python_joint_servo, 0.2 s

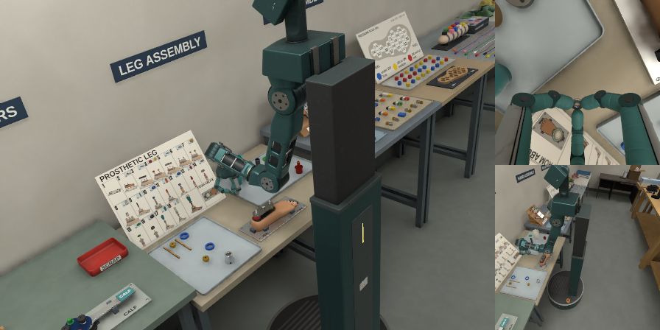R joints -10 11 98 -39 -97 -110, 459 -5 69, 1 1 -100, -35 94 0, 14, tips 0 -16 136, 13 8 136, -13 7 136. Torso joints 685. Base. Camera -819 991 1119, 66 -57 -50, -71 -70 -14
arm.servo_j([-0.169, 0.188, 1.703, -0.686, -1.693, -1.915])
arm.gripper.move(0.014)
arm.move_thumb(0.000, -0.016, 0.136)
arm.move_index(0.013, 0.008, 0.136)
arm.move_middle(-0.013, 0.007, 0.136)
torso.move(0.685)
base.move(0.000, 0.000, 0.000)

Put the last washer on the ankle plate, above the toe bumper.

arm.servo_j([-0.157, 0.197, 1.691, -0.696, -1.700, -1.906])
arm.gripper.move(0.000)
arm.move_thumb(0.000, -0.014, 0.135)
arm.move_index(0.010, 0.005, 0.133)
arm.move_middle(-0.009, 0.006, 0.133)
